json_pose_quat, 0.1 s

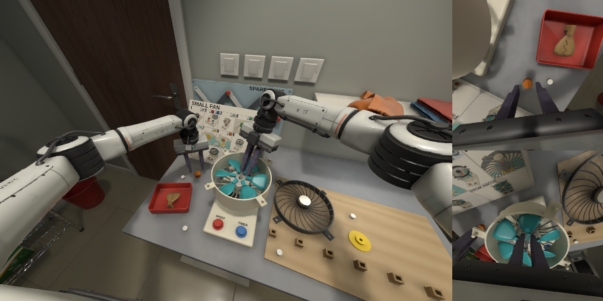R 526 7 151, -26 20 -94, -59 -80 0, 15. L 579 233 56, 0 0 -100, -46 89 0, 44. Base. Head 10 42. Camera 152 15 586, 73 13 -67, 18 -98 0
{"right": {"position": [0.526, 0.007, 0.151], "rotation": [0.054, -0.937, 0.309, 0.158], "gripper": 0.015}, "left": {"position": [0.579, 0.233, 0.056], "rotation": [0.002, -0.239, 0.971, 0.000], "gripper": 0.044}, "base": [0.000, 0.000, 0.000], "head": [0.181, 0.740]}

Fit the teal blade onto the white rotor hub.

{"right": {"position": [0.526, 0.008, 0.150], "rotation": [0.054, -0.936, 0.309, 0.157], "gripper": 0.026}, "head": [0.183, 0.739]}
